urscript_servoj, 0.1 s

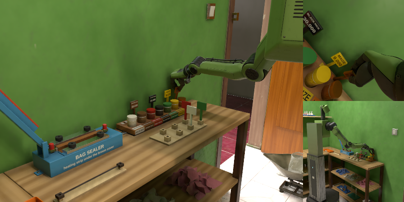R joints 23 31 62 -34 3, 619 -518 916, 18 -48 -86, 96 -12 27, 4, tips 15 36 124, 24 54 126, 7 54 125, -10 43 56. Torso joints 814. Base. Camera 7 845 1320, 47 -83 -30, -87 -49 1
servoj([0.3971, 0.5364, 1.0756, -0.5960, 0.0495])
rq_move(245)
set_thumb([0.015, 0.036, 0.124])
set_index([0.024, 0.054, 0.126])
set_middle([0.007, 0.054, 0.125])
set_ring([-0.010, 0.043, 0.056])
set_torso([0.814])
set_base([0.000, 0.000, 0.0000])

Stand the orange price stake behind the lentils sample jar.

servoj([0.3968, 0.5349, 1.0626, -0.5648, 0.0422])
rq_move(255)
set_thumb([0.016, 0.046, 0.120])
set_index([0.023, 0.050, 0.123])
set_middle([0.006, 0.048, 0.122])
set_ring([-0.010, 0.043, 0.057])
set_base([0.000, 0.000, -0.0003])
